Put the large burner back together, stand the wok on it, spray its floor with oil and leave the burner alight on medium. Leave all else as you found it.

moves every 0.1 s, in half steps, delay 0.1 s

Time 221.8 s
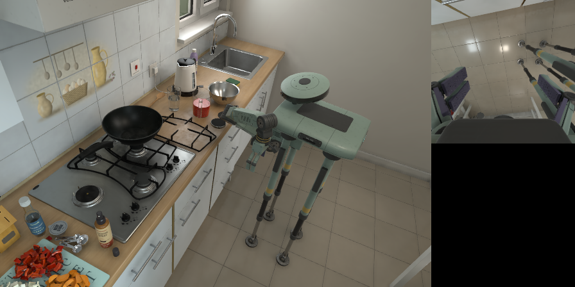C539 R569735507500600500557500582120e539717581

hold
R500496500
R500488500e500488500
R500476500e500474500
R500466500e498464500
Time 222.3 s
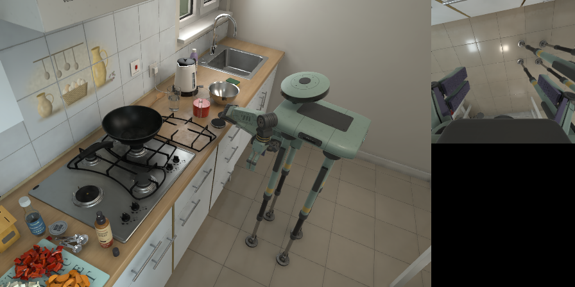C539 R569732507500600500557500582120e539714581

R500456500e500458500
R500446500e504452499
R500448500e504454499
R500454500e502458500
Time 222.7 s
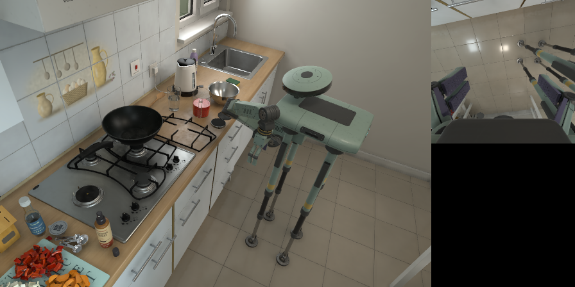C539 R569723507500600500557500582120e539707581

R500464500e500462500
R500464500e498462500
R500460500e500458500
R500460500e500458500
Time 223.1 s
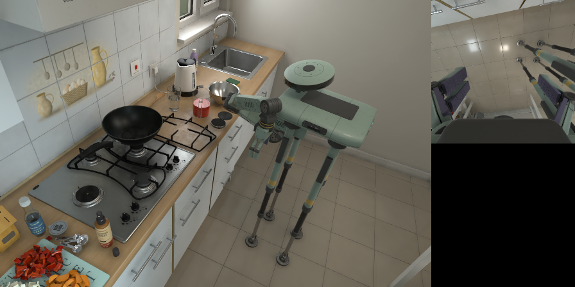C539 R569714507500600500557500582120e539698581

R500460500e500460500
R500460500e500460500
R500460500e500460500
R500462500e500460500
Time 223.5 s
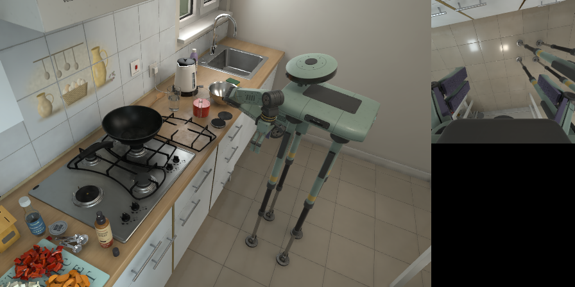C539 R569704507500600500557500582120e539687581

R500460500e500460500
R500460500e500460500
R500460500e500462500
R500462500e500460500
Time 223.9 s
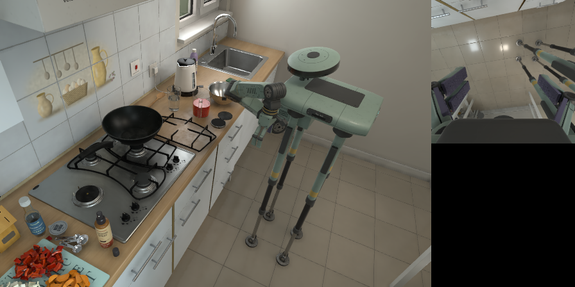C539 R569695507500600500557500582120e539678581

R500470500e496464501
R500480500e494472501
hold
R500498500
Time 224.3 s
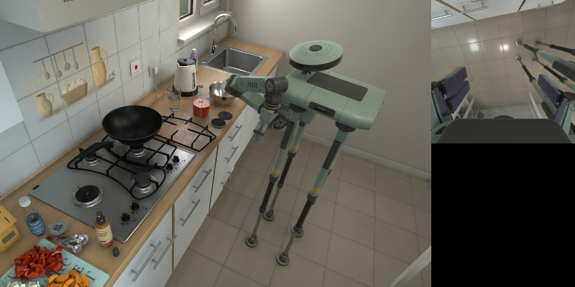C539 R569691507500600500557500582120e539673581

hold
hold
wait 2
B500501500
B499504499
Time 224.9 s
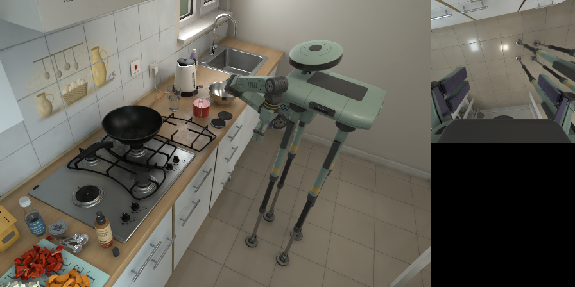C539 R569691507500600500557500582120e539673581

B498507499
B498510498
B497513498
B496516497
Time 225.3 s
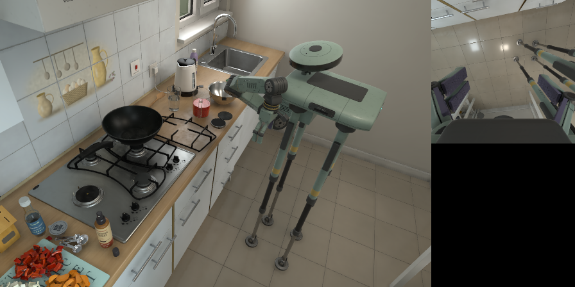C539 R568691505500600500557500582120e537673577

B495519497
B495522496
B495524496
B494526495
